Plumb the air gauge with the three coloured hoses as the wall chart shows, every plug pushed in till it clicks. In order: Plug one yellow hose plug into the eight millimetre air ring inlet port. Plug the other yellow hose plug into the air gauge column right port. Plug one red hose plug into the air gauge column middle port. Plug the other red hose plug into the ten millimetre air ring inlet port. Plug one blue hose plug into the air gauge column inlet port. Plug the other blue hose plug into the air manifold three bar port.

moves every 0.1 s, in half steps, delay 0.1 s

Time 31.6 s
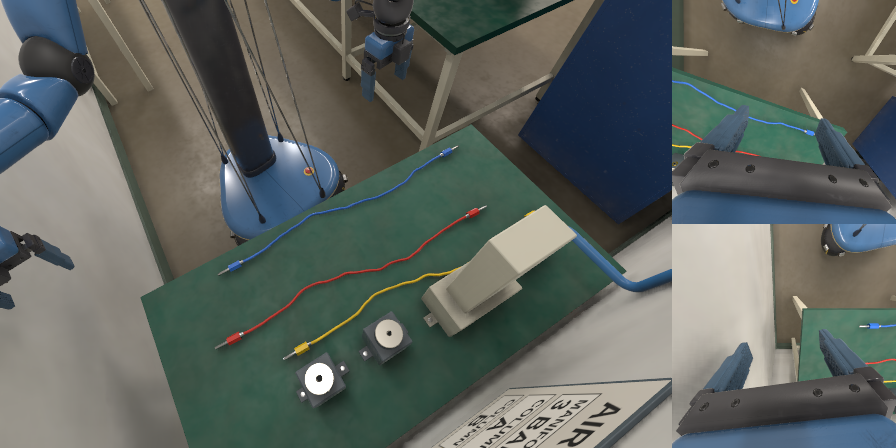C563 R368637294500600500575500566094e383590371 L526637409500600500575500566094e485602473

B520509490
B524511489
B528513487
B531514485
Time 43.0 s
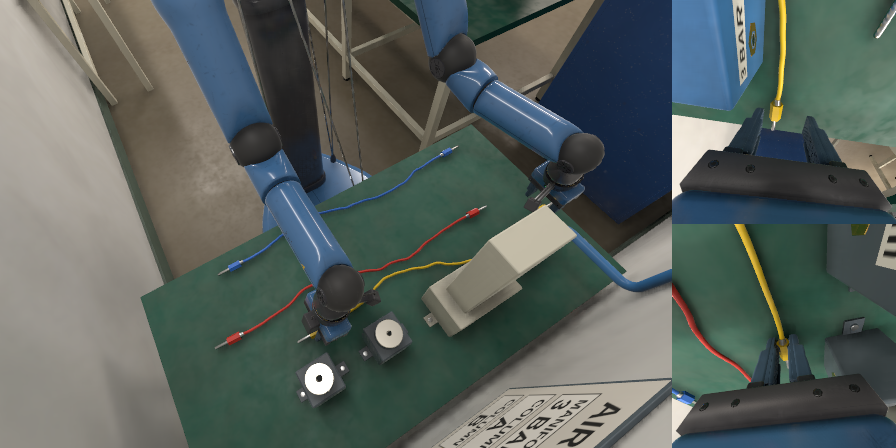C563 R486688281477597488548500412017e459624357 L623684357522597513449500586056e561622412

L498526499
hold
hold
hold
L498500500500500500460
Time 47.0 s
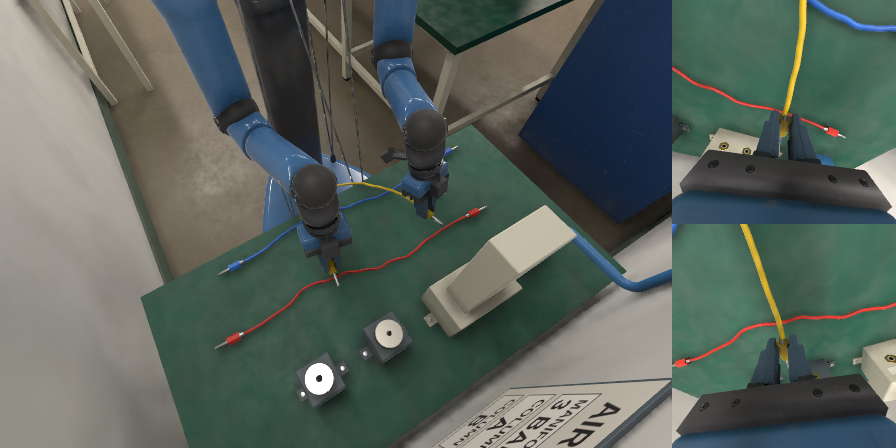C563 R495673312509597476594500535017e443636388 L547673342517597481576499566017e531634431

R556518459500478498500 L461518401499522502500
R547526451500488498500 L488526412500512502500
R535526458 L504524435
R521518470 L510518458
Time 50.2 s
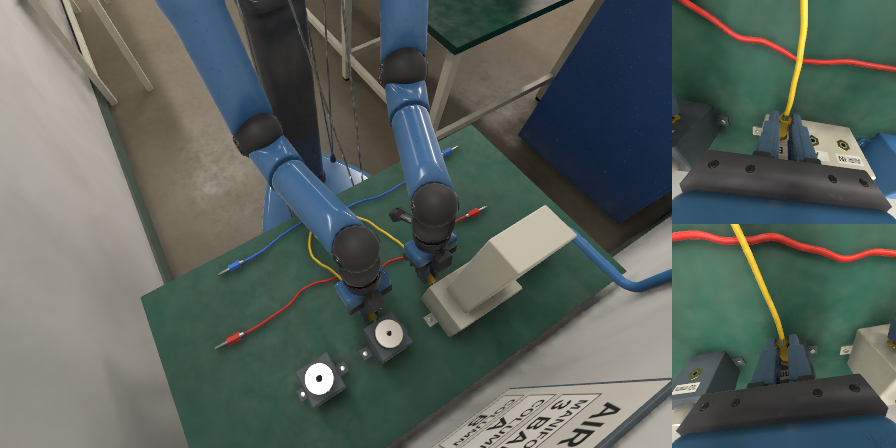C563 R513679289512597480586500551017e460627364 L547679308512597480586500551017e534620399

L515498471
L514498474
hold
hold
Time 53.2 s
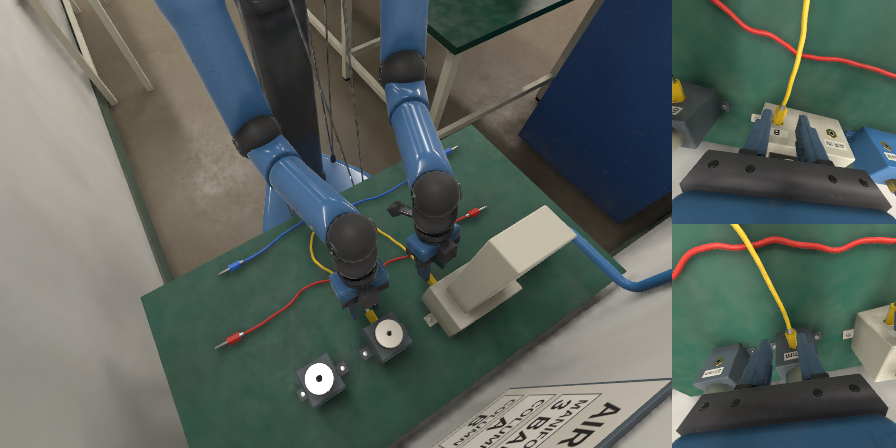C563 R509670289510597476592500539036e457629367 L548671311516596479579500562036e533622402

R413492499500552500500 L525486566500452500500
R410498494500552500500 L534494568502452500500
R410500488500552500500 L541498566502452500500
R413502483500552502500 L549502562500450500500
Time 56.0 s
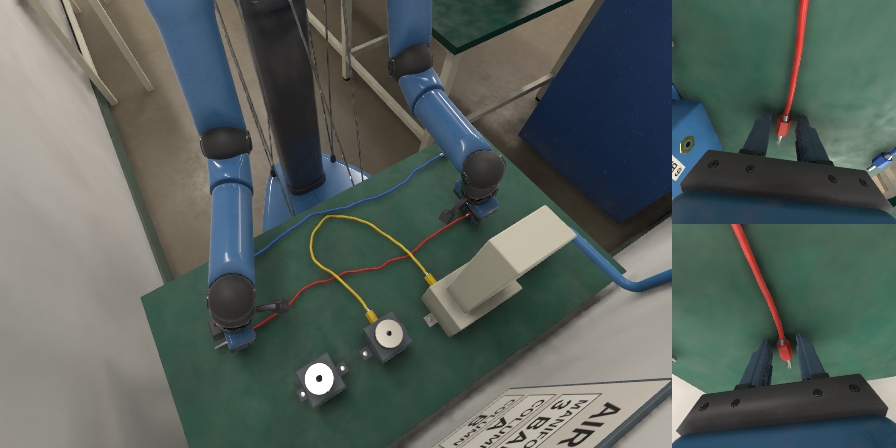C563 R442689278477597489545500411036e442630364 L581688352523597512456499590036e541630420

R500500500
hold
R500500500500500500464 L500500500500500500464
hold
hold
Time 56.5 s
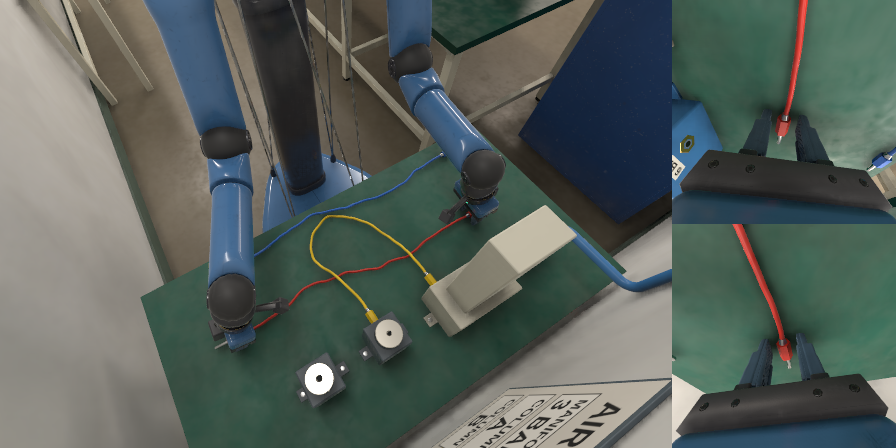C563 R442689278477597488546500411036e442630364 L581688352523597512456500590036e541630420

hold
hold
hold
hold
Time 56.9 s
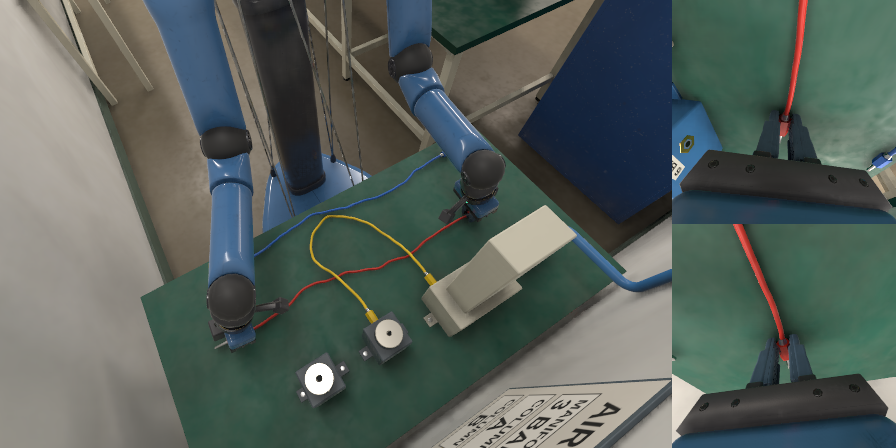C563 R442689278477597488546500411017e442630364 L581688352523597512456500590017e541630421

hold
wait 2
R498480507500498500500 L497478505500502498500
R493458514500494500500 L493456512500506498500
R487436524500480500500 L484438525500520500500
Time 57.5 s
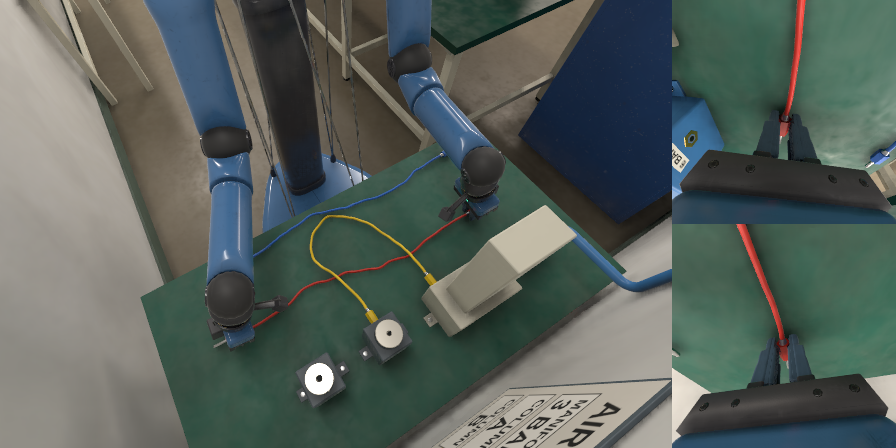C563 R442687279477597488546500411017e442630365 L581687352524597511456500590017e540631421

R481424538500464500500 L474426537500534502500
R470436559500454500500 L456436563500542500500
R458454579500448500500 L441454587502546500500
R454472588500446500500 L434472599502548500500
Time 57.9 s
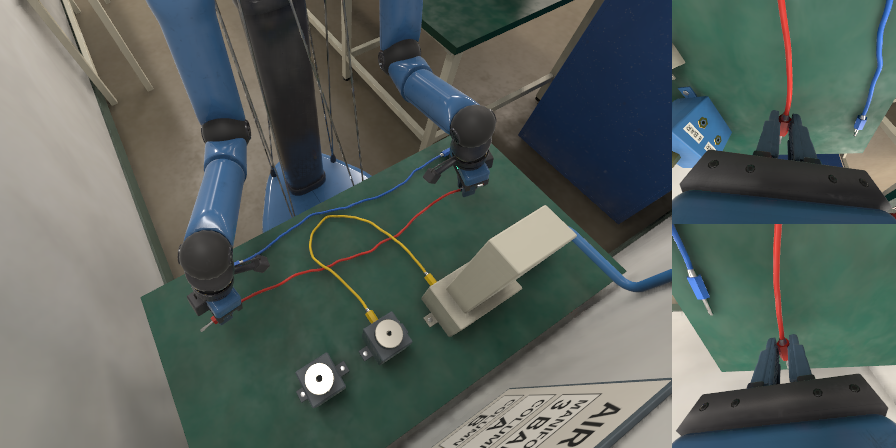C563 R437673287481597483566500425017e439634375 L575673361525597505478501598017e536634432

R453482590500448502500 L433482601502548500500
R457486591500448502500 L428486601502548501500
R471488580500446502500 L430490582502548501500
R521500528502446501500 L449500503500548500500
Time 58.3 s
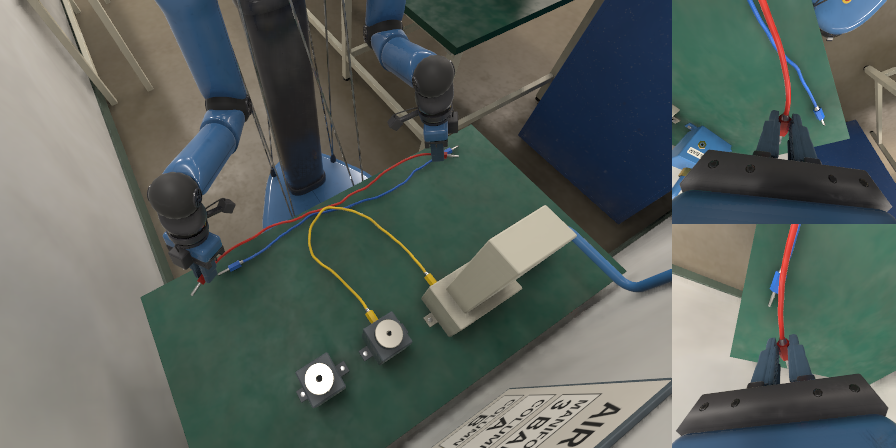C563 R428668307489596476590499457017e437636397 L560667383526596496514500599017e528636459

R575512469502448501500 L471512419500548502500
R599518436502448500500 L487518373502548501500
R602518431501448498500 L491518366500548500500
R604514439500448498500 L484514372500548500500
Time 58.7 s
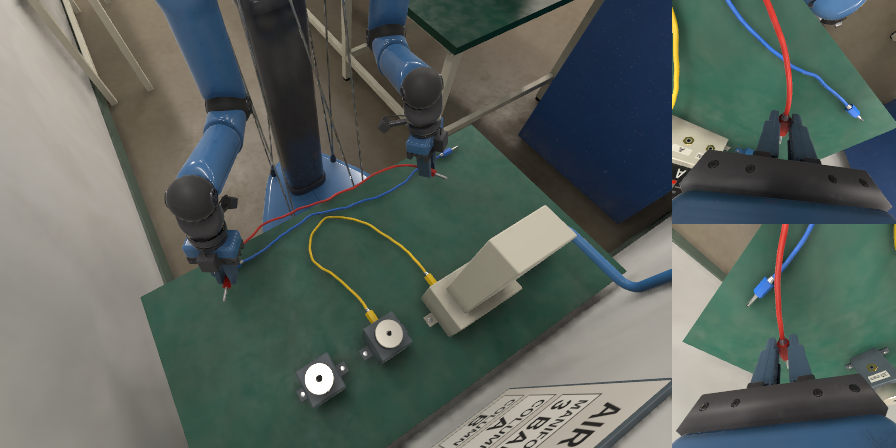C563 R442670303500597475600500501017e437636396 L552669368522597487552499585017e529636454

R605512451498446499500 L478510378498548500500
R605512457500448498500 L476512380498548500500
R600516456500452498500 L477516382499544502500
R586524447500466498500 L492524393499532502500
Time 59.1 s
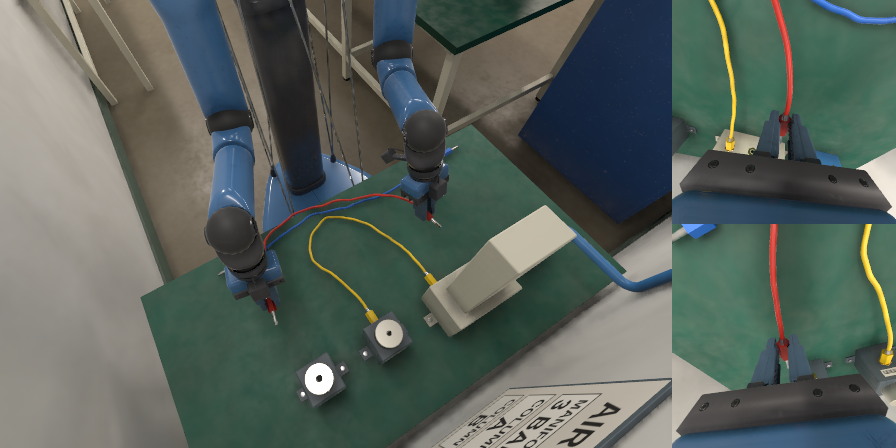C563 R465673292510597476592500540017e440635382 L547673341516597480579499561017e531634433

R566530444500482500500 L509530411498518500500
R542526454 L516526440
R523518469 L516518465
R511508487 L509510485
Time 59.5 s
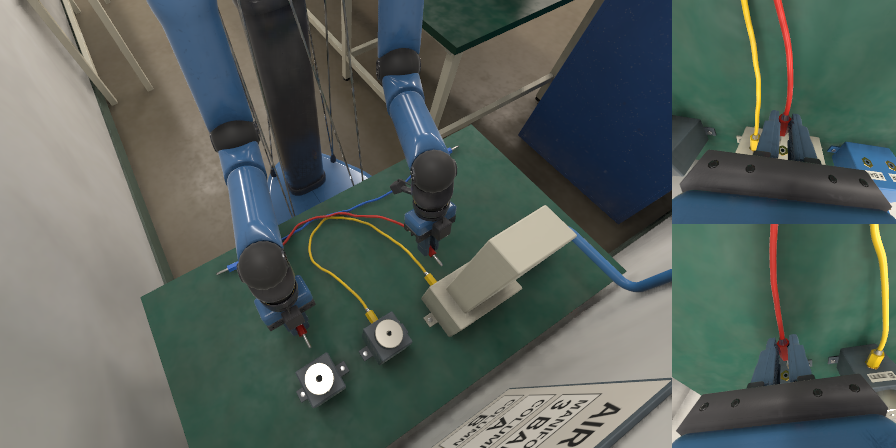C563 R477678282512597478586500551017e445632370 L548678324513597478586500551017e533630417

R503500497 L502502500
L500498502500500500500
hold
hold
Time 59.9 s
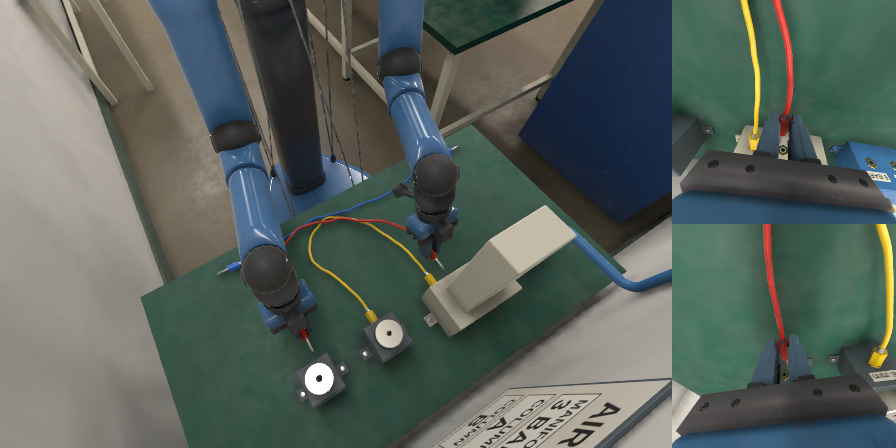C563 R478679280513597478586500551017e446632369 L550679323513597478586500551017e534629415

hold
L500500500
hold
L500500502
hold
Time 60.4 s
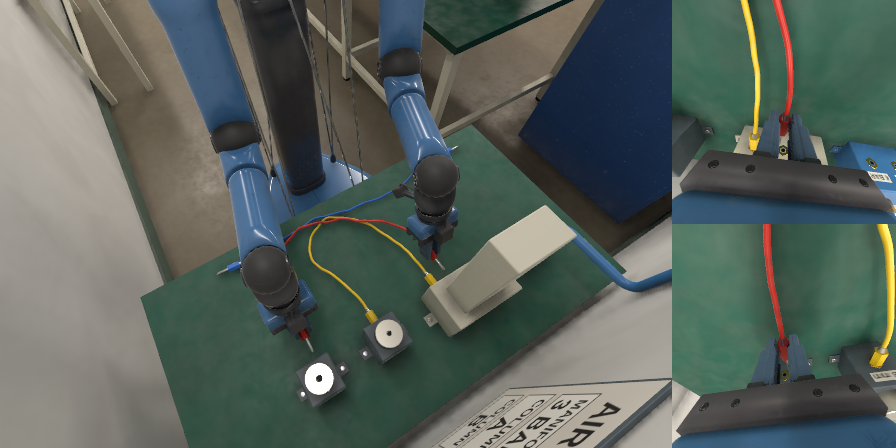C563 R478679280513597478586500551017e446632369 L550679323513597478586500551017e534629415

L500500500
hold
R497500497500498498500 L504500499
R493498487 L515498500
R493498481 L520498499
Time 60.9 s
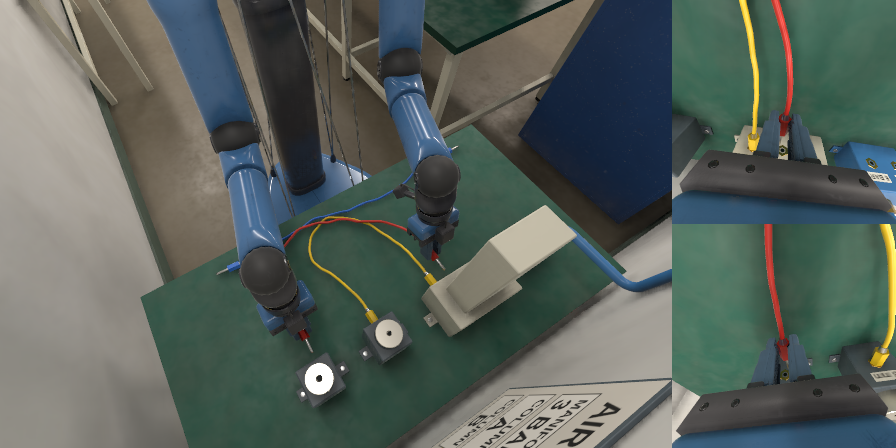C563 R478680279514597478586500552017e446632368 L550679323513597478586500551017e534629415

R499498482 L517498494
R504498484 L512500489
R507498486 L509500487
R509500485 L509500487
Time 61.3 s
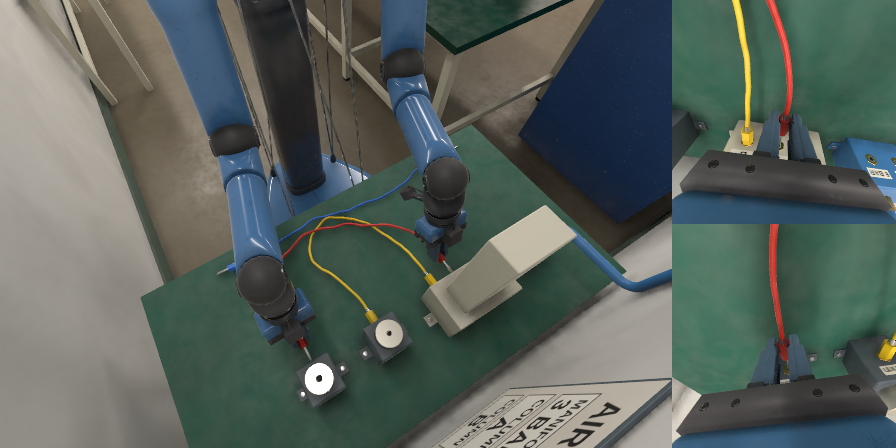C563 R478679276514597478586500552017e446630365 L554679321513597478586500551017e535628413

R510498483 L510498483
R509500487 L509498485
hold
hold
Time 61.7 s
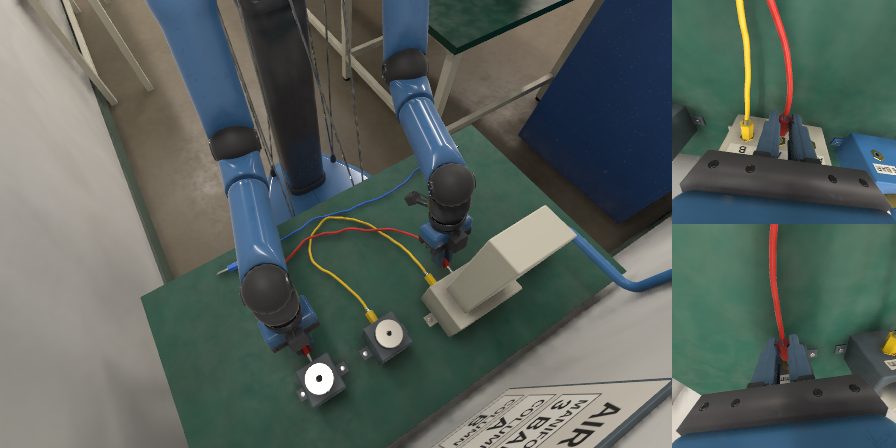C563 R480679272514597478586500552017e448629362 L556679318513597478586500551017e536626410

R500498500
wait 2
R507498488 L510498489
R515498476 L517498477
R521500468 L521500468
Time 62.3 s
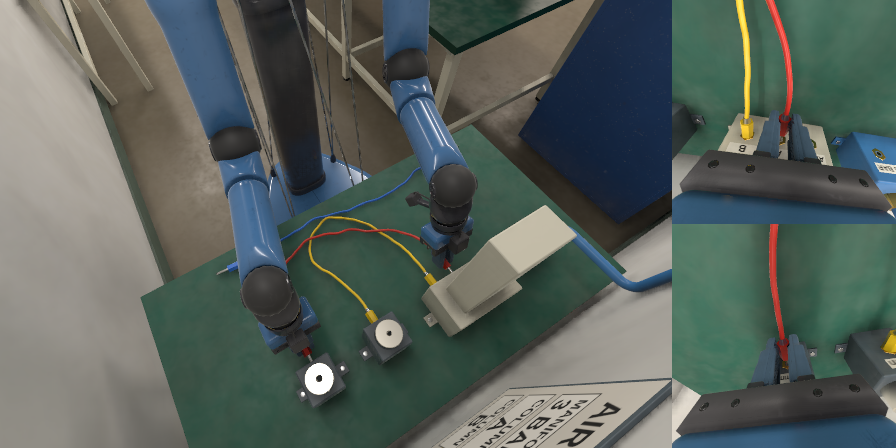C563 R480679272513597478586500552017e448628361 L556679317513597478586500551017e536626409

R520500466 L520500466
R522500464 L522500464
R522500464 L522500464495500497500
L518500473
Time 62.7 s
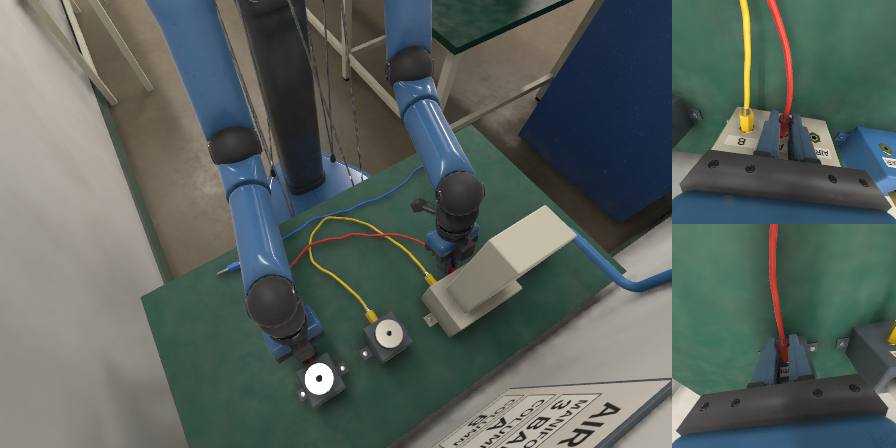C563 R482679268513597480586500551017e450626355 L558679313512597479586500551017e538623404

hold
hold
R509500485 L509500485
R503500495 L503500497
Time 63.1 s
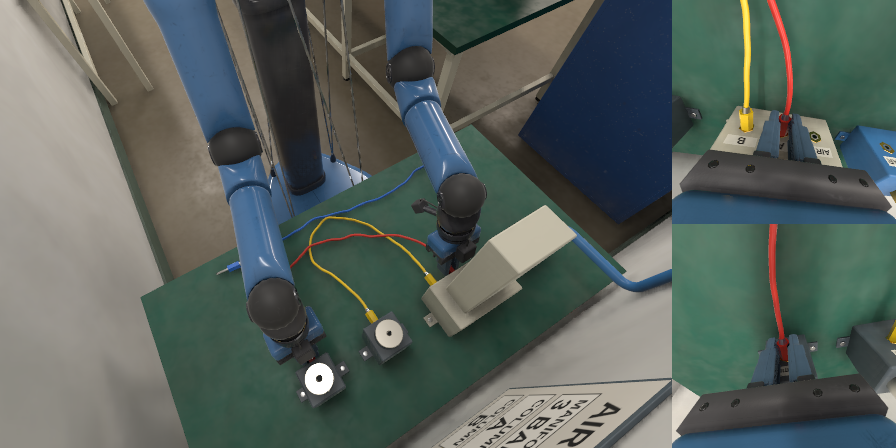C563 R482679268512597480586499551017e450625354 L558679313512597480586500551017e538622403

R499498504 L499500504
R496498509 L496498509
R496498509 L496498509
hold
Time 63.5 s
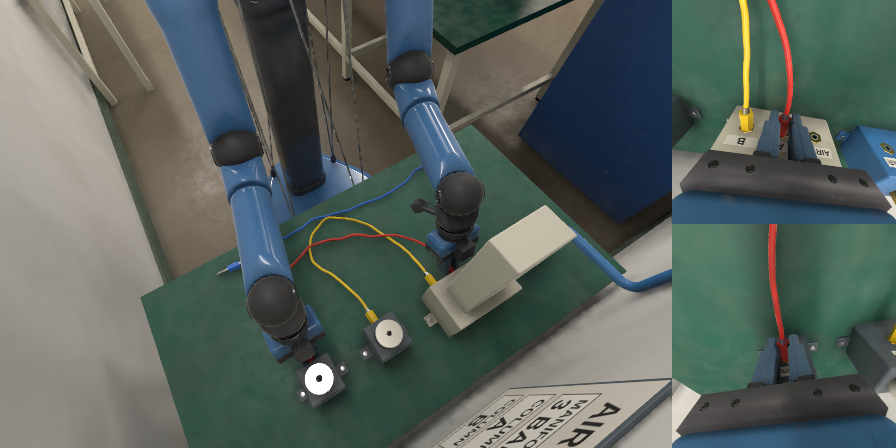C563 R482680268513597478586500551017e449627357 L558679313513597478586500551017e537624406

hold
R501498504500500500511 L501498504500500500511
R502498500 L502498501
R502498500 L502498500
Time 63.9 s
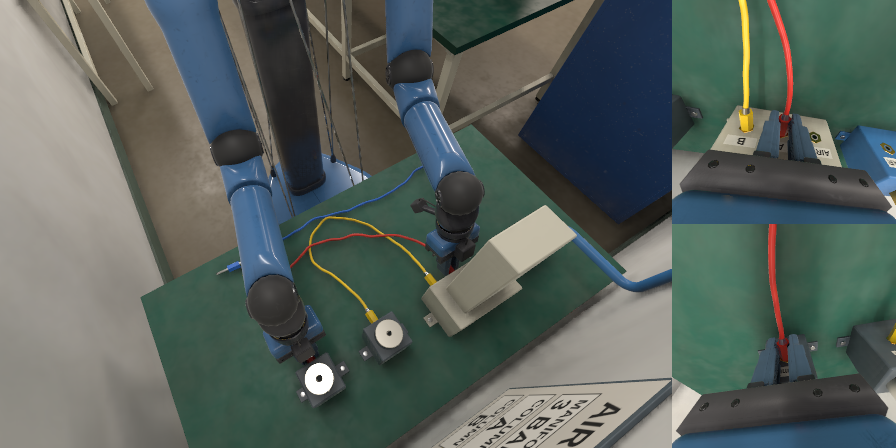C563 R482680268513597478586500551017e449627358 L558679313513597477586500551018e537624406

hold
hold
hold
hold
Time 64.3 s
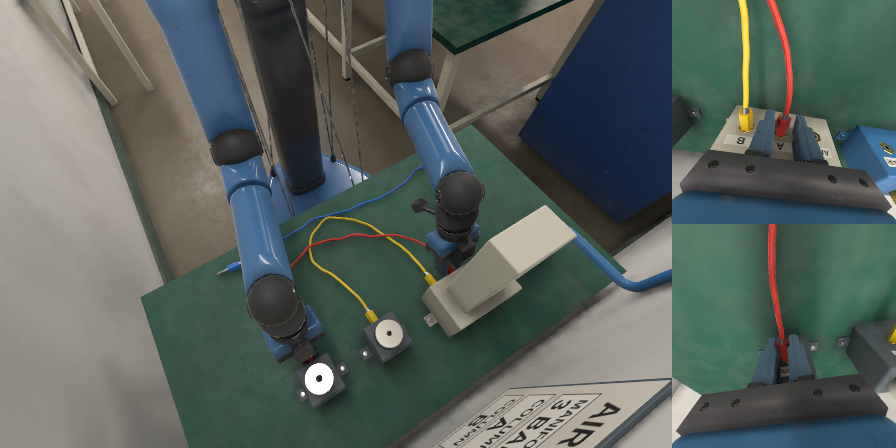C563 R482680268513597478586500551017e449627357 L559679313513597478586500551028e537624406

hold
hold
hold
hold
R499488502500500500508 L499486504500500500508
